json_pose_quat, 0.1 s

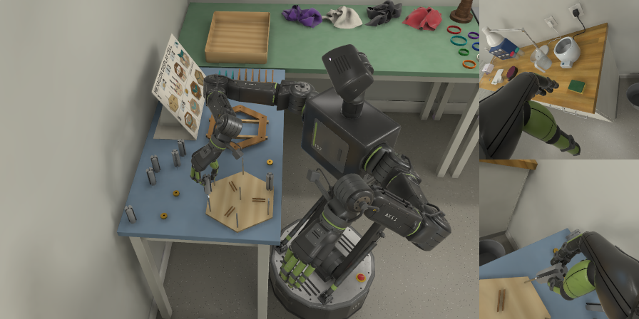R 488 -178 1051, 0 0 -100, 98 -18 0, 20, tips 15 27 124, 24 61 126, 7 64 126, -10 43 56, -22 42 51. L 523 341 1287, -1 0 -100, -100 0 1, 96, tips 15 12 123, 21 -106 124, 4 -106 125, -13 -107 122, -28 -104 102. Base. Camera 910 681 2207, -36 -56 -75, -82 57 -3
{"right": {"position": [0.488, -0.178, 1.051], "rotation": [0.002, -0.767, -0.642, -0.001], "gripper": 0.020, "thumb": [0.015, 0.027, 0.124], "index": [0.024, 0.061, 0.126], "middle": [0.007, 0.064, 0.126], "ring": [-0.010, 0.043, 0.056], "little": [-0.022, 0.042, 0.051]}, "left": {"position": [0.523, 0.341, 1.287], "rotation": [0.004, 0.707, -0.707, -0.005], "gripper": 0.096, "thumb": [0.015, 0.012, 0.123], "index": [0.021, -0.106, 0.124], "middle": [0.004, -0.106, 0.125], "ring": [-0.013, -0.107, 0.122], "little": [-0.028, -0.104, 0.102]}, "base": [0.000, 0.000, 0.000]}

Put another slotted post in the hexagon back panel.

{"right": {"position": [0.489, -0.178, 1.045], "gripper": 0.006, "thumb": [0.016, 0.041, 0.120], "index": [0.023, 0.053, 0.123], "middle": [0.006, 0.056, 0.123], "ring": [-0.011, 0.042, 0.057]}, "left": {"position": [0.523, 0.340, 1.287]}}
